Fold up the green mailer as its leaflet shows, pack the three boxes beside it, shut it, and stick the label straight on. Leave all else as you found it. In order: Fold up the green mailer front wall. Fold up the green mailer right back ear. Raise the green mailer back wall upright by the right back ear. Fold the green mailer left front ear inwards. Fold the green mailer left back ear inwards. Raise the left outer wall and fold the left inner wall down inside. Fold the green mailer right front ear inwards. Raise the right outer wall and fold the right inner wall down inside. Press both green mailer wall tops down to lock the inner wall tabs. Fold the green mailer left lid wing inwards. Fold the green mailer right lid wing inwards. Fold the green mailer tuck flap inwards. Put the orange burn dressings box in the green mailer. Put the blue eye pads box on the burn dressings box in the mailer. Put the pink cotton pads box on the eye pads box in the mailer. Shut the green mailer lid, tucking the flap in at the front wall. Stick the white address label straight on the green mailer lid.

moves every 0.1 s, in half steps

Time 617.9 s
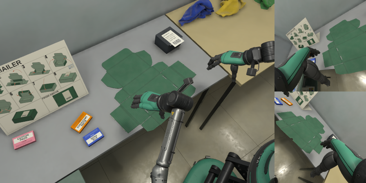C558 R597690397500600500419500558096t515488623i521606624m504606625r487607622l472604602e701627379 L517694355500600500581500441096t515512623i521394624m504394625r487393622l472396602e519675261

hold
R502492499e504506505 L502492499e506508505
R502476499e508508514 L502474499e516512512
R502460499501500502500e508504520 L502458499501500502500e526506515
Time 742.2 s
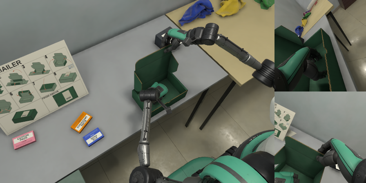C558 R535679421465593496441481578000t516540624i523553625m504552624r487550622l473551609e641680390 L533740393493599514433506426047t515484624i521422625m504422625r488422621l473420610e512699287

Lt503497501
hold
hold
Lt503497501
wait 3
R499504498513500509500
R504506493524500516500
R507506488527500519500i497485493l501499500
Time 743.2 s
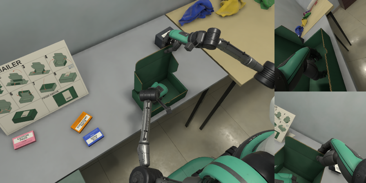C558 R535680421459591505442470576000t516540624i523553625m504552624r487549622l473551609e644683389 L533740393493599514433506426047t515484625i521422625m504422625r488422621l473420610e512699287

R505506488527500519500e545528488
R505508490529500518500
R507508489529500518500
R507510489527500519500
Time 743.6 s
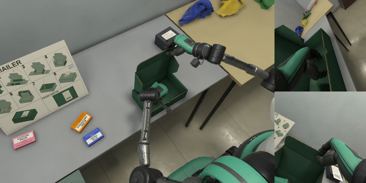C558 R537680419449583522447449568000t516540624i520554625m504552624r487549622l473551609e653689386 L533740393493599514433506426046t515484625i521422625m504422625r488422621l473420610e512699287

R504510493527500521500t501522491l502498499
R503512495529500520500
R503514495529502518500
R499516498529502518500e518538463
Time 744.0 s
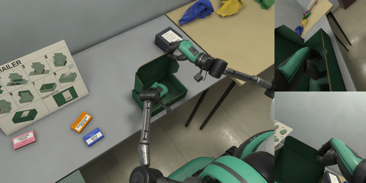C558 R539680417438568539456429555000t516540624i520554626m504552624r487549622l473551609e659697379 L533740393493599514433506426046t515484625i521422625m504422625r488422621l473420610e512699287

R497520503527500521500e514542458
R494526506527500521500e504550444
R493532511529502520500e492558431
R488540514527502519500e479560417 Lt504498500
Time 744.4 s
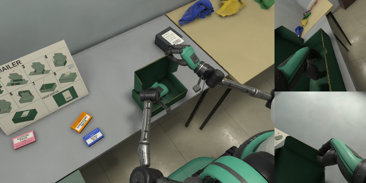C558 R539682417430548552468413538000t516540624i520555626m504552624r487549622l473551609e661707369 L533740392493599514433506426046t514484625i521422625m504422625r488422621l473420610e512699287

R485546519522502516500e454566391
R486552521516502512500t500519492i499483493r501495497l501497499e447554395
R484558522510502505500e462530436 Lt504498501
R484552522506502505500r502492496l500498499e489502497 L498536499
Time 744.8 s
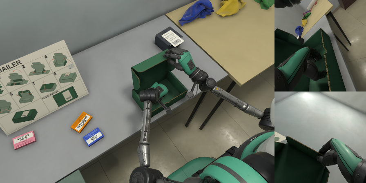C558 R538690420426530560478405521000t514540624i518553625m504553624r487551623l473550609e653716352 L533740392493599514433506426046t514483624i521422625m504422625r488422621l473420610e512699287

R489538518504500505500e506488527 Lt505499501
R493524512t503522491i502487495 L500536500
hold
hold
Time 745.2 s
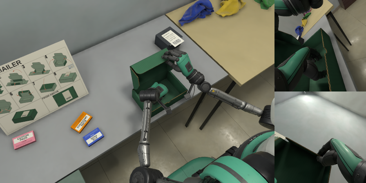C558 R537692421425525561481403517000t514539624i519552625m504553624r487552623l473549608e654715355 L533740392493599514433506426046t515483624i521422625m504422625r488422621l473420610e512699287

R501504498493500498500t502517493i501490495m500496498r501494497l499500500
R510492484491500497500t500506498i500497499m500499500r500498499l499500500e494522445
R513484479488500495500t500499500i499501500m500501500r500501500l500501500e488522435
R513478481488500495500t500499500i499502500m500502500r500502500l501502500e505510469
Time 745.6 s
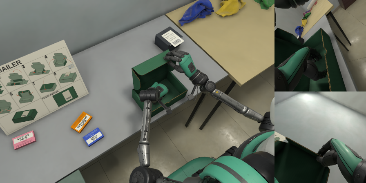C558 R539690417426530560479405521000t514538624i519553625m504553624r487552623l472550609e653718346 L533740393493599514433506426046t515484624i521422625m504422625r488422621l473420610e512699287

R513472481488500495500t500498500i499502500m500502500r500502500l500502500e538488534
R515474481483500491500t500498500i500502500m500503500r500503500l500503500e558468581
R518474482479500486500t500495500i500506500m500506500r500507500l500506500
R521474485478500484500t501490500i501511500m500511501r501509499l500515501
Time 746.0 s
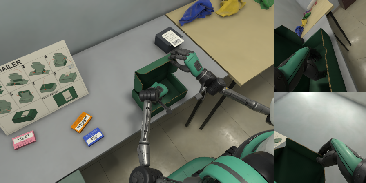C558 R543683412428541556473409532007t514535624i518557625m504557624r487557623l473554609e663713359 L533740393493599514433506426047t515484624i521422625m504422625r488422621l473420610e512699287

R524470489479498486500t501486500i502515500m500514501r501513499l500518501 Lt504499501
R524468490479498487500t501483500i502517500m500517501r500514500l499518501
R519476494484500488500t500482500i502518500m500518500r500517500l500515500
Rt500482500i501518500m500517500r500519500l500519499
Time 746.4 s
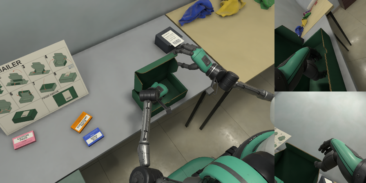C558 R549677408432555549464418544047t515516625i520578625m504578625r488574622l472577610e669705369 L533740393493599514433506426047t515484624i521422625m504422625r488422621l473420610e512699287

Rt500484500i501515500m500516500r500515500l500518497
Rm500510500r500513500
Ri500504500
Lt504498501
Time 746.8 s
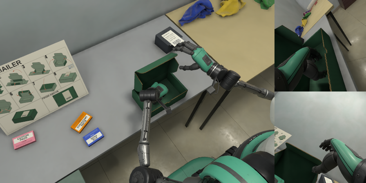C558 R549677408433556548464418544078t515500625i521593625m504593625r488593622l473592608e669705370 L533740393493599514433506426047t515484624i521422625m504422625r488422621l473420610e512699287

R509508508494500494500 L499522498t504505502i500494501m500494501r500493500l500494500
R529516512488504481500 L499494498t504513501i500488500m500488500r500488500l500488499
R546520513486506473500 L499466498t505522500i500484500m500484500r500484500l500486497
R552520511484506469500 L500440500t502521499i500488500m500487500r500488500l500490497
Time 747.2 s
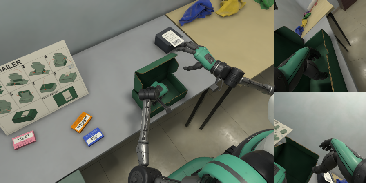C558 R555680410441567545456426551078t515500625i521593625m504593625r488594622l473592608e673701373 L533737393494599514433506426071t519496625i521410625m504410625r488410621l472408608e511699287

R553522509484506469500 L503430497t497508499i500493500m500493500r500493500
R551524510483506472500 L503430495t496500499
R548532515481504470500 L500442487499494496500t497497500
R548538521481504470500 L498456473498486494500
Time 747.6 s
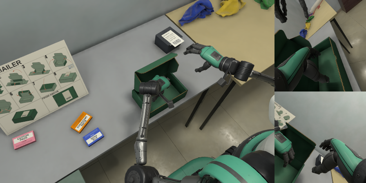C558 R567686411459583536443445562078t515500625i521593625m504593625r488594622l473592608e680693377 L533723391496599514435508425085t516504624i521404625m504404626r487403621l473404607e508695287

R547546525481504472500e529468512 L497470455499478490500t499499500
R546552526479502473500 L496478439500472487500
R544558526477502473500 L494486433498468486500
R541564531476500476500 L488492433498466486500
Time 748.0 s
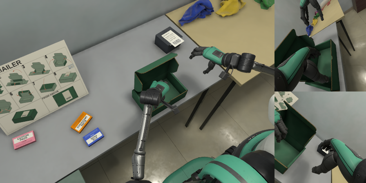C558 R578698416477595522436468570078t515500625i521593625m504593625r488594622l473592608e685687379 L532717379501599514452512413084t515503625i521404625m504403626r487403621l473404607e505696273

R540570536476500476500 L475494439499464490500
R542570535476500476500 L464496442498464494500
R533554526482500481500 L452498446497466497500
R516526512 L443500450496466499500
